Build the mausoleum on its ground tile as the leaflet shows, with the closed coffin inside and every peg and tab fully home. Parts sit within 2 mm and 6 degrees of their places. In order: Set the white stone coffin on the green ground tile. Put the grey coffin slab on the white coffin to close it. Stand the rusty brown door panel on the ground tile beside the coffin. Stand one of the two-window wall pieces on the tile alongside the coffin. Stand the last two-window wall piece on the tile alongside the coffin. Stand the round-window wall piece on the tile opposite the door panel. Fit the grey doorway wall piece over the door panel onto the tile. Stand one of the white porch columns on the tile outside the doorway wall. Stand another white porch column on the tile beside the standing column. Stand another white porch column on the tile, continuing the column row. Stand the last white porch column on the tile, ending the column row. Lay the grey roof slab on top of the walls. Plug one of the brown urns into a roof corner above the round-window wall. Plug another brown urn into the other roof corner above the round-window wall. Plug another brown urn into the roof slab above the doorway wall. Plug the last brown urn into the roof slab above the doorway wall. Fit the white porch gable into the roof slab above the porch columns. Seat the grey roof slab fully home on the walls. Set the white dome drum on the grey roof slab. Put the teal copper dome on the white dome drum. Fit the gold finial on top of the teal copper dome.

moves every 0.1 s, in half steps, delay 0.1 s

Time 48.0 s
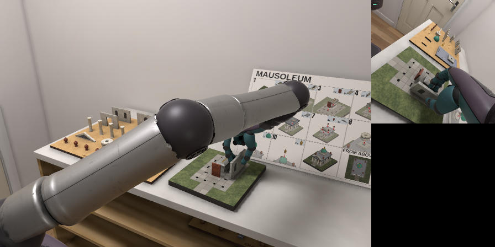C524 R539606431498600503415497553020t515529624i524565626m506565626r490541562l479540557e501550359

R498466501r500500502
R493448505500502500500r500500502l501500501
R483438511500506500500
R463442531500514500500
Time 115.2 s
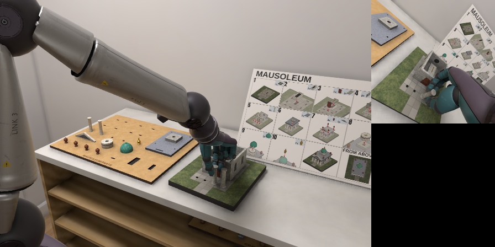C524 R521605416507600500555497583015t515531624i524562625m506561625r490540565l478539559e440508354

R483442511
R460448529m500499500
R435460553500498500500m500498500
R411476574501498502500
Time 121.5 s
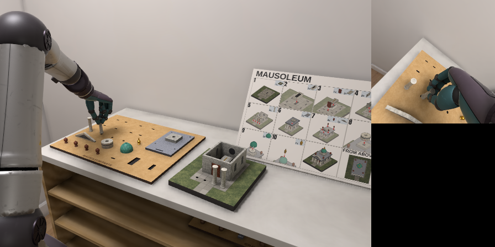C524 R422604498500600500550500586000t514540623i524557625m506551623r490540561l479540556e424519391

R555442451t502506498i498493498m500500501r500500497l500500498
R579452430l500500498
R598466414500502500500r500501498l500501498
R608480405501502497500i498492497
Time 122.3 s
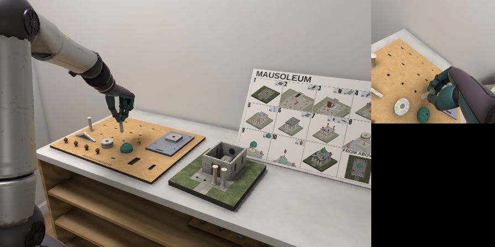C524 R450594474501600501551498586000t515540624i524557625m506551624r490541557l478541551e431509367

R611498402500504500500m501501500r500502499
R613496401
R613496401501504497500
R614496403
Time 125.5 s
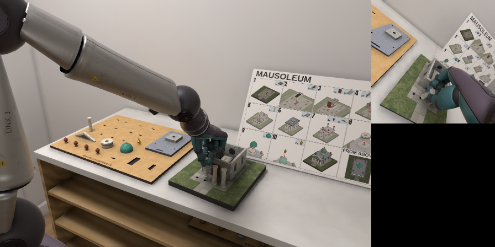C524 R515602421505600503555495583000t515540624i524557625m506551624r490543556l478542551e436507353

R501504493506500508500
R501504493506500510500
R501502493506500508500
R500504496
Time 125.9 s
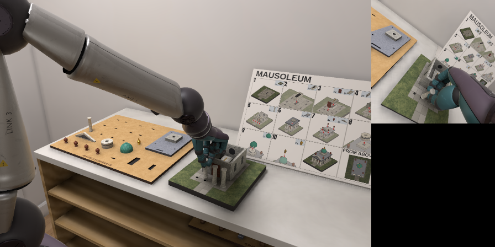C524 R515602420500600506556495583000t515540624i524557625m506551624r490543556l478542551e438507353

R500506496
R499508498
R499508498
R499508498
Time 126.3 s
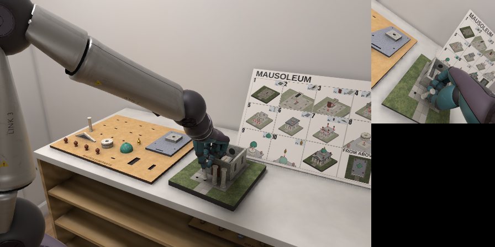C524 R515603420499600507556495583000t515540624i524557625m506551624r490543556l478542551e439507353

R499508498
R499506498
R499506498
hold
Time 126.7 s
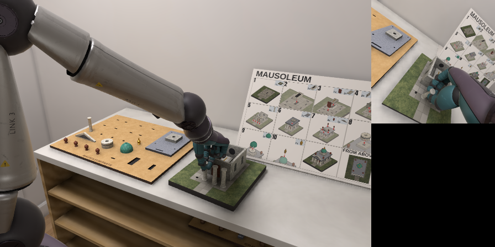C524 R515605420499600507556495583000t515540624i524557625m506551624r490543556l478542551e439507354

hold
hold
Rt502506498i499492497
Rt501502499i500497499
Rt500499500i500501500m500501500
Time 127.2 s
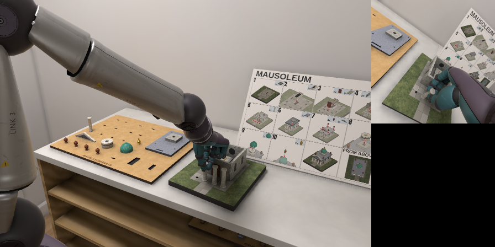C524 R515605420499600507556495583000t515540624i524557625m506551624r490543556l478542551e439507354

Rt500497500i500503500m500504500
Rt500495500i500505500m500506500
R500498500t500494500i499506500m500511501r500498504l500500503
Ri499503500l500499503
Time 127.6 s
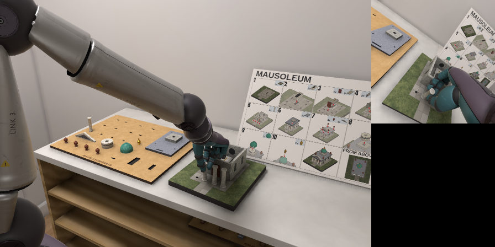C524 R515605420499600507556495583008t515536624i524562625m506556624r490543556l478542551e439507354

Rt500497501i499500500m500505501r500498506l501498506
Ri500498500r500500504l500499503
Rr500500504l500500503
R499494498l500500502
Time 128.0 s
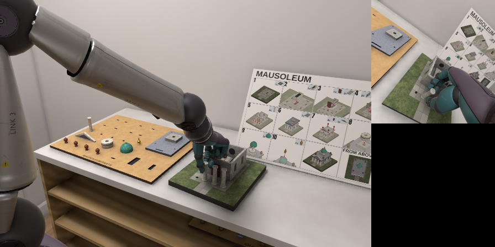C524 R515605420499600507556495583016t515531625i524563626m506562625r490541563l478540557e439507354

R499478498r500500502
R497458499r500500502
R486444508l500500501
R468442522r500499501
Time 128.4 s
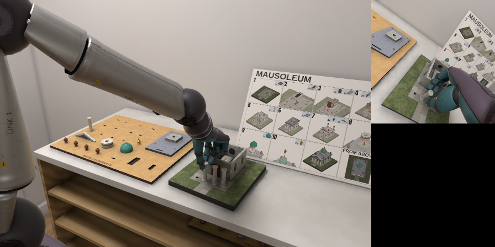C524 R515600420499600507556495583016t515531625i524562626m506562625r490541566l478540559e437507353

R441454546500498500500l501499501
R416470569
R396484584498498501500
R385492593497498499500
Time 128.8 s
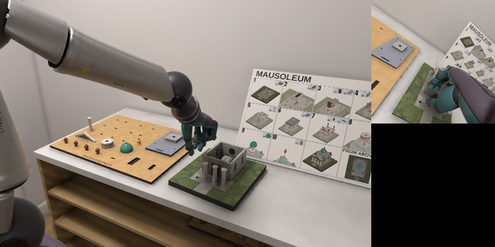C524 R506595427499600506555495583016t515531625i524562626m506562625r490540566l479539560e432506351

R382496597
R380498597497498499500
R380498597
R380498597500498500500
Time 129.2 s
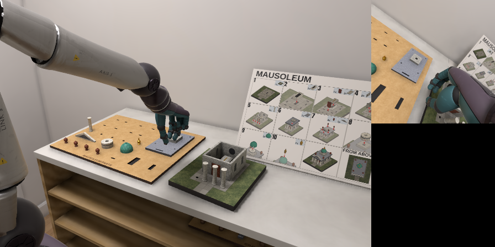C524 R488594442500600504554497584016t515531625i524562626m506562625r490540566l479539560e429506350

R380498597500498500500
R380498597500498500500
R380500597498498501500
R380500597
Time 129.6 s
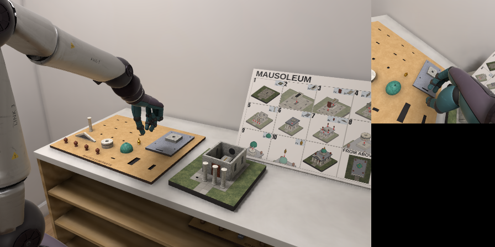C524 R469594458500600503553497585016t515531625i524562626m506562625r490540566l479539560e430506354

R380500597498498501500
R380498597
R382498597500498500500
R381498595500498500500
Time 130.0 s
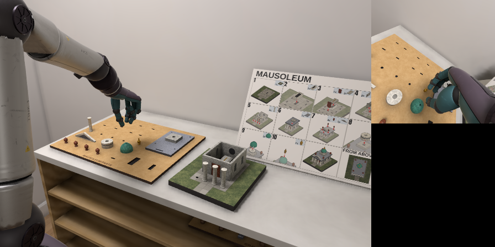C524 R450594473499600502552498585016t515531625i524562626m506562625r490540566l479539560e431508364

R381498595499498498500
R379498595497498499500e484534593
R379498595
R383500594498498501500
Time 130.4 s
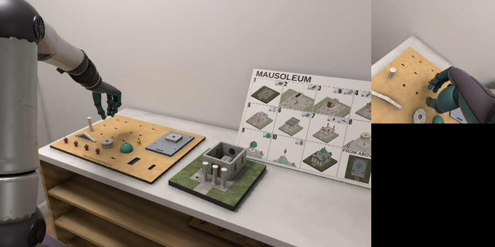C524 R431594488500600501551499586016t515531625i524562626m506562625r490540566l479539560e429512377

R391508586
R404520577500498500500
R430532555
R457538533
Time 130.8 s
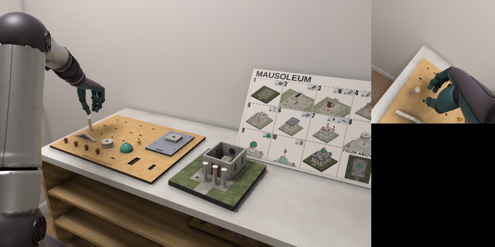C524 R412597503500600500550500586016t515531625i524562626m506562625r490540566l479539560e423521395

R482530514
R493516503
hold
hold
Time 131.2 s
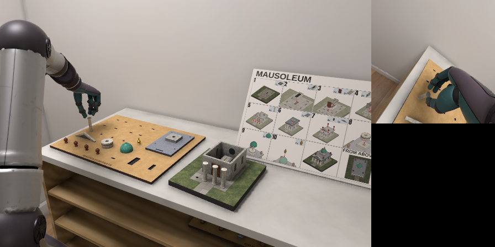C524 R409601505500600500550500586016t515531625i524562626m506562625r490540566l479539560e421523397

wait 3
R503498497
hold
hold
R503508497t500497500i500502500m500502500
R503520497
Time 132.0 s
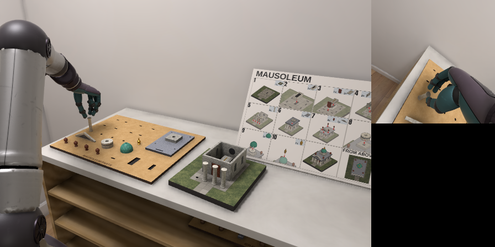C524 R410601505500600500550500586016t515531625i524562626m506562625r490540566l479539560e421523397

R503530497i500502500m500502500
R501532497
R501524497
hold
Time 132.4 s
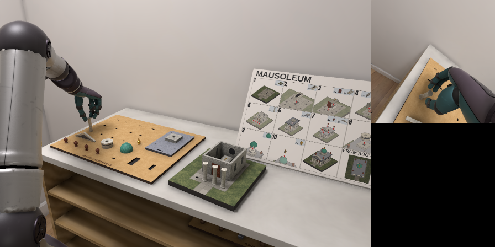C524 R410605505500600500550500586021t514529625i524565626m506565625r490540566l479539560e421524399

hold
hold
hold
Rt501507500i500494500m500495500
hold
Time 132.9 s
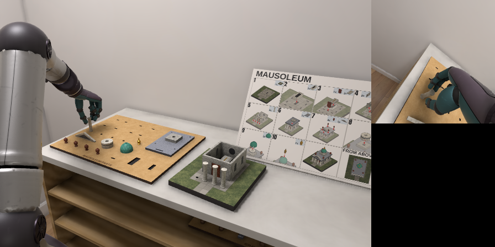C524 R410606505500600500550500586019t515530625i524563626m506564625r490540566l479539560e421524399

Rt500506500i500494500m500495500
Rt500506500i500494500m500495500
Rt500505500i500494500m500495500
Rm500495500
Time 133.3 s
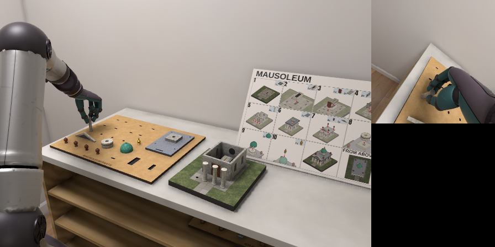C524 R410606505500600500550500586006t515537625i524557626m506558625r490540566l479539560e421524399

Rt500500499i499499499m500495500
Rt500505499i499496499m500499500
Rt501511497i499494498m500498498r500500499l500500499
Rt501515496i499492498m500497498r500500497l500500497
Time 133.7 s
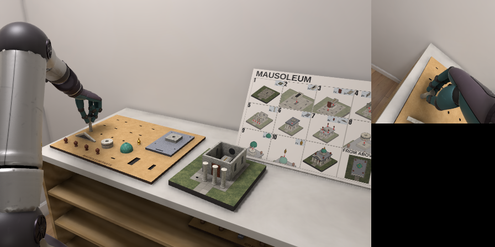C524 R410606505500600500550500586003t515537625i524556626m506555626r490540566l479539560e421524399

R501494497i498492497m500496497l501500497
R501484497r500500497
R507472497t502511496r500500497l501501497
R522458495t503511496i498492497r500500497
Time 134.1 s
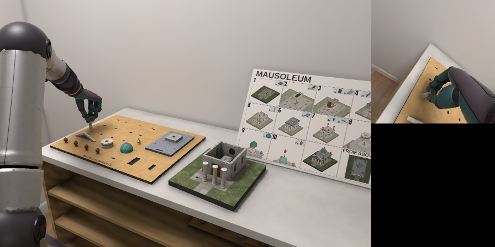C524 R410605505500600500550500586000t514540625i524555626m506555625r490540563l479539556e421524399

R552456494
R587462490r500500497l500500498
R617474484500502500500
R633486477
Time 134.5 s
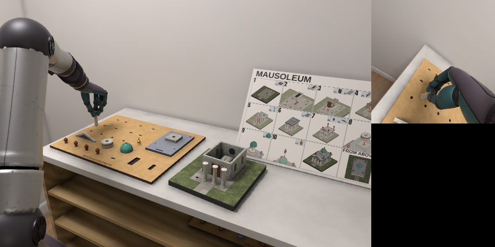C524 R421599504500600500550500586000t514540624i525555626m506555624r491540559l479540553e426521395

R640492466501502497500i497491497r499501498l500501499
R639496453
R635498440501502497500t503512496l500501499
R630498427i497490496r500502499l500501499e545474440
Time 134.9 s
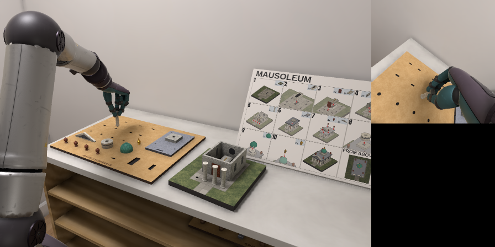C524 R440598500501600501551499586000t514540624i524556626m506554624r490540557l479541552e431519391

R623498416502502499500
R620498407502502499500
R615498402502502499500
R615498402
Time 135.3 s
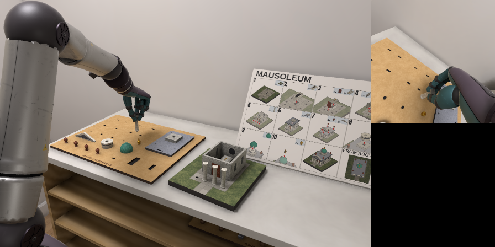C524 R462598485501600501552498585000t514540624i524556626m506554624r490542556l478542551e439513378

R613498401501502497500
R609498398
R605496394501504497500
R600494387
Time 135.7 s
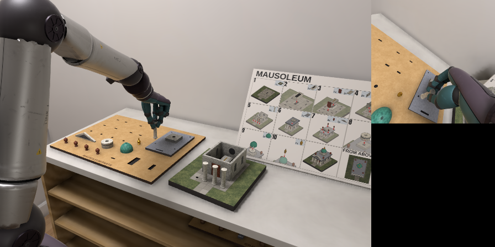C524 R478598472502600502553497585000t514540624i524556626m506554624r490542556l478542551e441511370

R592492382
R585492376
R580490374500502500500
R576488371
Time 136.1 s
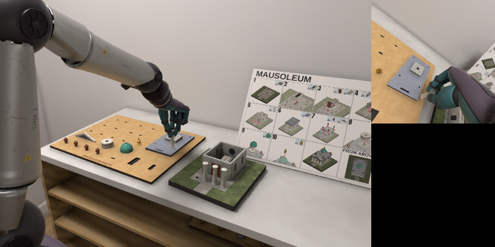C524 R494597452503600502554497584000t514540624i524556626m506554624r490542556l478542551e440508357

R572488371501502497500
R570488371
R562496383
R551510403
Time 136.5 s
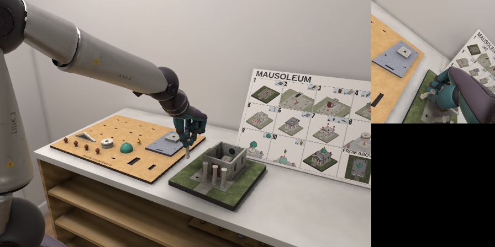C524 R505596432504600503555496583000t514540624i524556626m506554624r490542556l478542551e435507349

R536524431
R521536461
R509534481500502500500
R503524492t504512496m500497499r500501499
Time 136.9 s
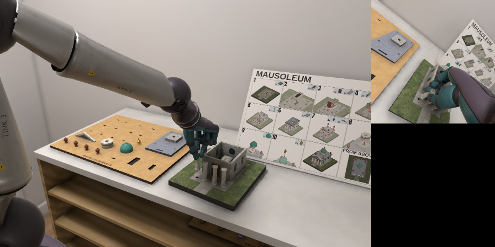C524 R510599424504600503555495583000t514540624i524556626m506554624r490542556l478542551e435507348

hold
hold
hold
hold
Rt504513496i498489496
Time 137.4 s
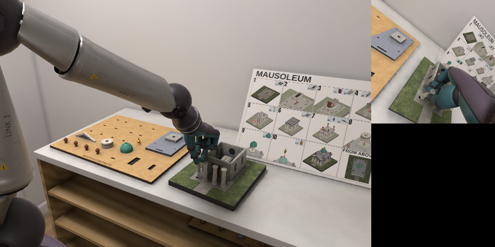C524 R510602424504600503556495583000t515540624i524556626m506554624r490543556l478542551e437507349

R497500499
R498500501
Rt503514495i496488496
R498500501
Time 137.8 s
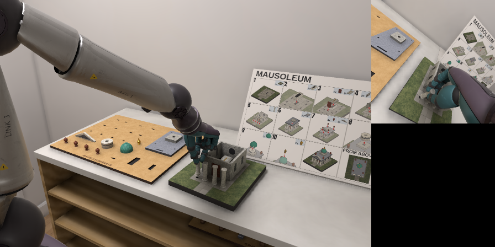C524 R510602424504600503556495583000t515540625i525555626m506554624r490543556l478542551e437507349

hold
Rt504514495i497488495
Rt504515495
hold
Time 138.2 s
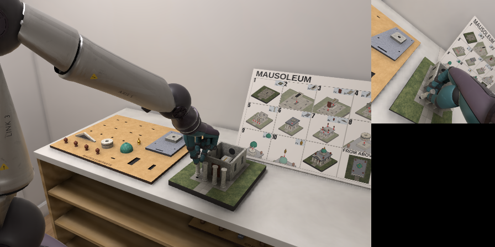C524 R510602424504600503556495583000t515540625i524556626m506554624r490543556l478542551e437507349

R499500498
R498502496
R498504496
R498506496
R498508496
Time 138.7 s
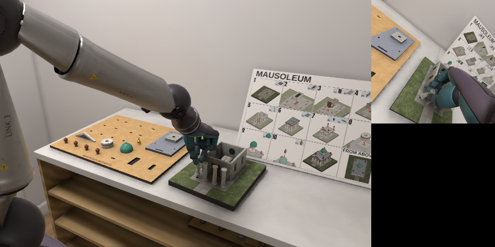C524 R510602424504600503556495583000t515540625i524556626m506554624r490543556l478542551e437507349

R499508498
R499508498
R500508500
R499508498
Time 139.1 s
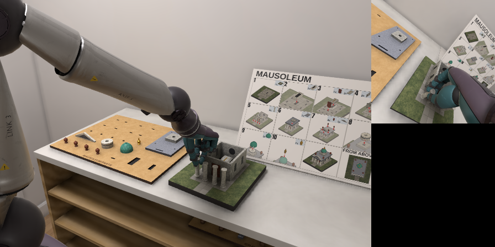C524 R510604424504600503556496583000t515540625i524556626m506554624r490543556l478542551e438507349

R499508498
R499506498
hold
hold
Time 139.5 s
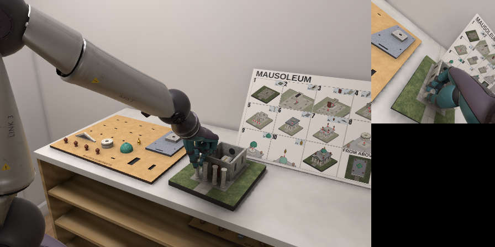C524 R510605424504600503556495583000t515540625i524556626m506554624r490543556l478542551e438507349

Rt503511496i498491497m500498499
Rt501504499i499497499m500499500
Rt500499500i500501500m500501500
R499500498t500497500i500503500m500503500
Rt500495500i500505500m500506500
Rt500491499i499508499m500510500r500498504l500498504
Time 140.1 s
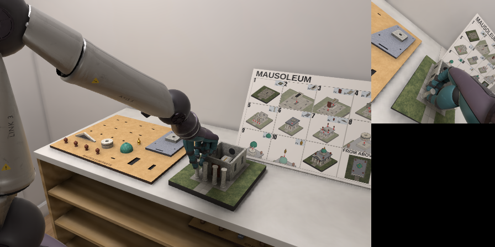C524 R510605424504600503556495583004t515538625i525558626m506556624r490543556l478542551e439507349

Rt500494500i499505499m500508501r500499504l500499503
Ri499502500m500502501r500498507l501498506
Ri500499500
Rr500500503l501499504
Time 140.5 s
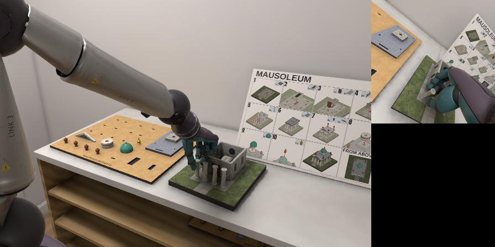C524 R510605423504600503556495583018t514531625i524564626m506563625r490541562l479539556e438507349

R500496500r500500502l500500502
R500486500r500500502
R499474498l500500501
R499462498r500500501
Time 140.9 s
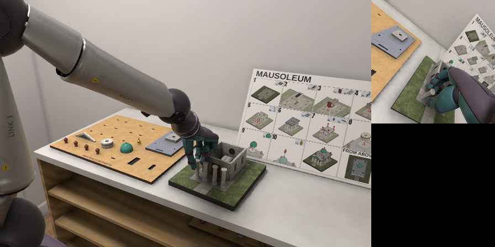C524 R510604424504600503556495583017t515531625i524563626m506562625r490540565l479539559e438507349

R499458498
R499466498
hold
hold
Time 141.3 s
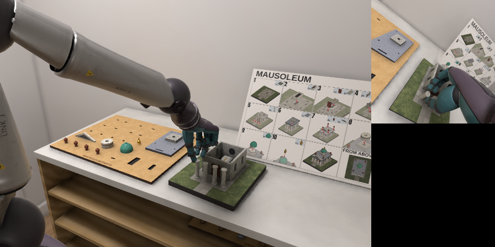C524 R510598424504600503556495583017t515531625i524563626m506562625r490540566l479539559e435507348

hold
hold
hold
hold
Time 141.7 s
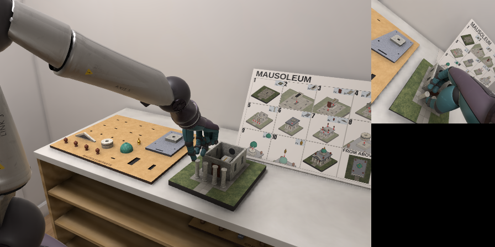C524 R510598424504600503556495583017t515531625i524563626m506562625r490540566l479539559e434507348

hold
hold
hold
hold
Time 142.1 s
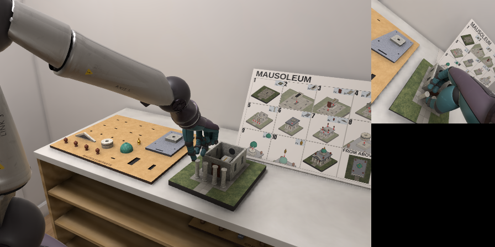C524 R510598424504600503556495583017t515531625i524563626m506562625r490540566l479539559e434507348

hold
hold
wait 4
R500496500
R499484503t500488500i500512500m500512500
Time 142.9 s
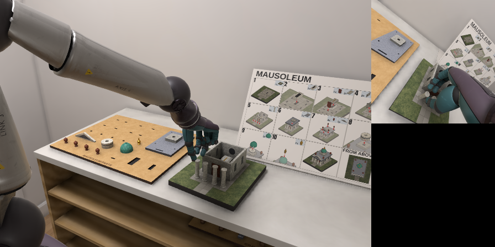C524 R510598424504600503556495583017t515531625i524563626m506562625r490540566l479539559e434507348

R496470512t500479500i499521500m500521500
R489466535500498500500m500519500
R480474562
R472490594499496503500
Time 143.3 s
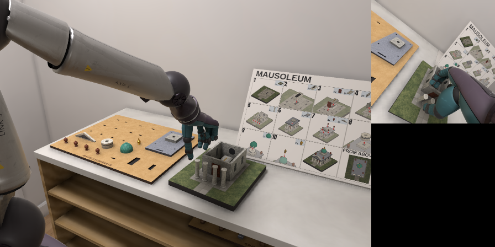C524 R509594426504600503555495583056t514512625i523582626m506583626r490540566l479539559e434507348

R465506614
R460516629499496503500
R458520634499496503500
R457522637499496503500
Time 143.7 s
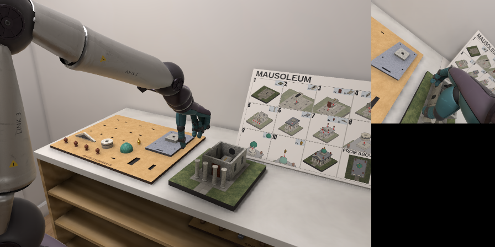C524 R504595444502600502554497584059t514510625i523584626m506584625r490540566l479539559e442508356

R459522636499496503500e552526583
R459524636498496501500e545530587
R460524633498496501500
R462532622
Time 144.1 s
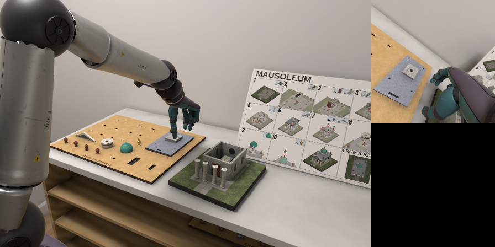C524 R497598466501600500552499586059t514510625i523584626m506584625r490540566l479539559e449513369

R466540607501496502500
R477546575
R484546546
R492532518
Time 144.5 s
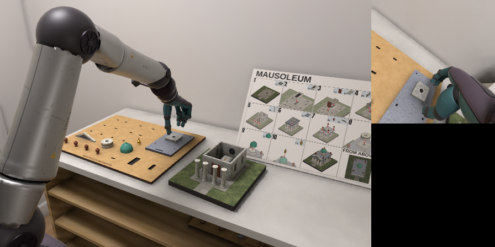C524 R492604481500600500550500586059t514510625i523584626m506584625r490540566l479539559e452517379

hold
hold
hold
hold
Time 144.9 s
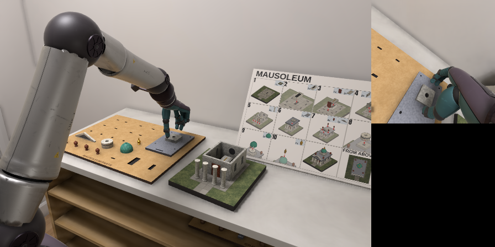C524 R491608484500600500550500587059t514510625i523584626m506584625r490540566l479539559e453519382

hold
hold
R501498497
R503498497
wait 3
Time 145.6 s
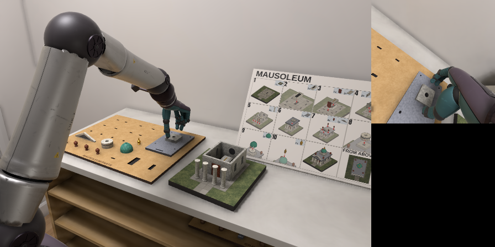C524 R491608483500600500550500587059t514510625i523584626m506584625r490540566l479539559e453519382

hold
R499510498
R498522501
R498532501
R500534500
